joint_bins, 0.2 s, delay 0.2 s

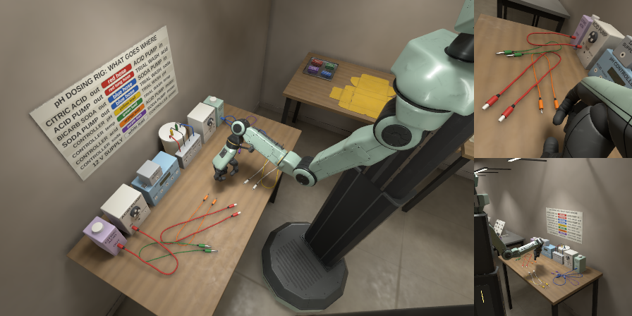R joints 68 20 83 33 -98 -56, 371 -411 959, -10 21 -97, 99 -2 -11, 11, tips 22 35 129, 23 78 130, 8 52 89, -13 48 80. Torso joints 806. Base. Camera 721 184 1976, -34 -52 -78, -85 52 3

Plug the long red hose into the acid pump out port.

110 141 98 122 117 79 25 128 128 128 128 128 128 128 128 128 128 128 128 128 128 128 128
